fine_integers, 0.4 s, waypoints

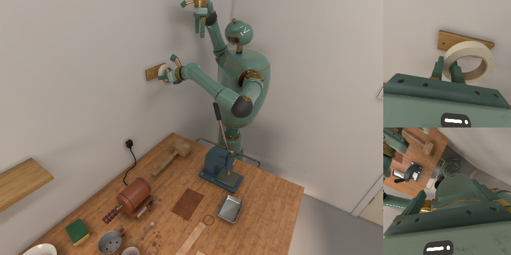R 283 32 682, 0 0 -100, 0 -100 0, 110. L 508 136 491, 67 -66 -34, -71 -71 -2, 19. Camera 555 1175 889, -16 -80 -58, -98 20 0
28268,3197,68241,31406,5,2,11000,50821,13614,49098,20934,-8855,14886,1901

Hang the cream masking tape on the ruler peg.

28385,3130,68223,31414,9,-5,11000,53713,10927,47279,20939,-8923,14735,18
